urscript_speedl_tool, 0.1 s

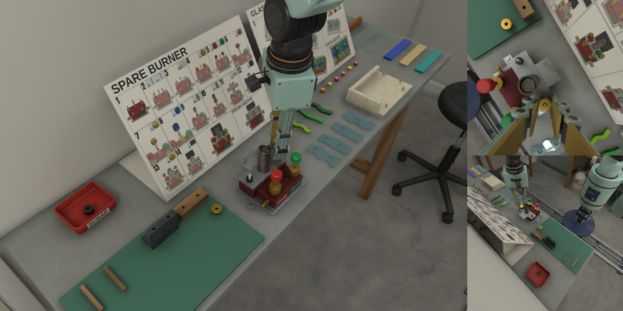R 109 670 663, 0 100 0, -15 0 99, 23. Camera 753, 0 73 69, 100 0 0

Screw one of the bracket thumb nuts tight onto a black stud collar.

speedl(in_tool([0.000, 0.000, 0.000, 0.00, 0.00, 0.00]), a=5)
rq_move(205)
